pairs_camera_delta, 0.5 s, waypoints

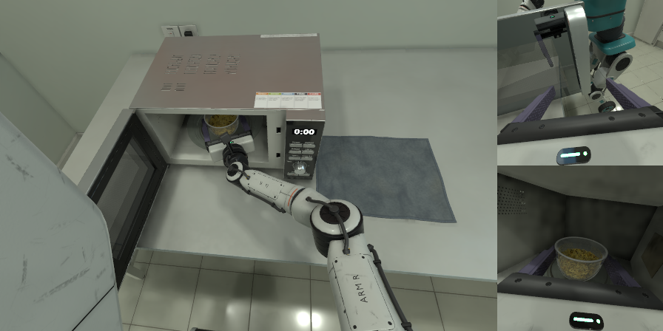R -88 -155 857, -26 -70 67, 96 -27 9, 108. L -458 223 619, 86 48 19, -33 80 -51, 128. Camera 741, -9 -56 -83

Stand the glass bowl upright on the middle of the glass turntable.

R: position x=+0 y=-13 z=+23 rotation rx=+0.1 ry=+0.2 rz=+0.1 grip=-8 | L: position x=+0 y=+0 z=+0 rotation rx=+0.0 ry=+0.0 rz=+0.0
